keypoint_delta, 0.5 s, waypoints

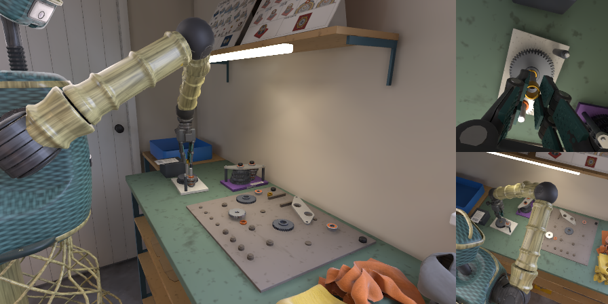R -198 366 1264, -1 100 1, 92 1 40, 18. Base. Camera 499, 0 26 97, 100 0 0

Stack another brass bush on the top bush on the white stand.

R499508500516500507483499493
